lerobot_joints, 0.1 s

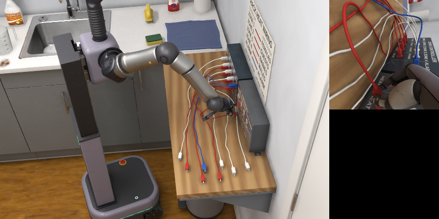R joints 133 34 -25 88 -107 46 1, 527 -394 49, 52 -22 -82, 39 92 0, 2, tips 11 29 105, 14 49 106, 6 38 52, -8 36 47. Torso joints 846. Base. Camera -174 -1566 1328, 23 70 -68, 93 -35 -5
{"j1.pos": 132.5, "j2.pos": 34.0, "j3.pos": -24.6, "j4.pos": 87.9, "j5.pos": -107.0, "j6.pos": 46.0, "j7.pos": 1.1, "grip.pos": 3, "thumb_x.pos": 10.9, "thumb_y.pos": 28.6, "thumb_z.pos": 104.5, "index_x.pos": 13.5, "index_y.pos": 49.2, "index_z.pos": 106.0, "middle_x.pos": 5.5, "middle_y.pos": 38.0, "middle_z.pos": 52.5, "ring_x.pos": -8.2, "ring_y.pos": 35.9, "ring_z.pos": 47.3, "t1.pos": 845.7, "forward.pos": 0.0, "left.pos": 0.0, "turn_left.pos": 0.0}

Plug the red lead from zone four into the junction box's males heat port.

{"j1.pos": 132.9, "j2.pos": 33.6, "j3.pos": -24.7, "j4.pos": 88.5, "j5.pos": -106.4, "j6.pos": 45.1, "j7.pos": 1.5, "grip.pos": 0, "thumb_x.pos": 14.9, "thumb_y.pos": 46.8, "thumb_z.pos": 97.7, "index_x.pos": 17.0, "index_y.pos": 29.9, "index_z.pos": 98.1, "middle_x.pos": 5.5, "middle_y.pos": 37.3, "middle_z.pos": 53.2, "ring_x.pos": -8.1, "ring_y.pos": 35.2, "ring_z.pos": 47.9, "t1.pos": 845.7, "forward.pos": 0.0, "left.pos": 0.0, "turn_left.pos": 0.0}
